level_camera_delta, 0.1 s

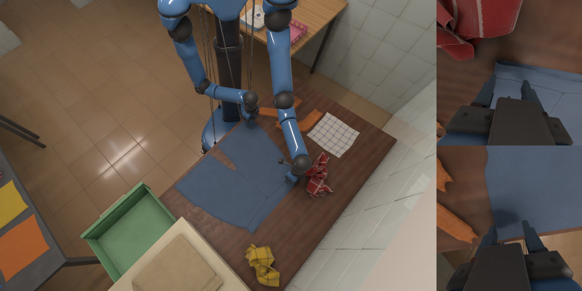R 96 1180 704, 2 100 -2, -71 0 -70, 56. L 293 1187 349, 0 100 0, -71 0 -70, 56. Base. Camera 1232, -8 90 42, 100 8 0

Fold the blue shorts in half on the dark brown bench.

R500501500 L500502500 B500500500
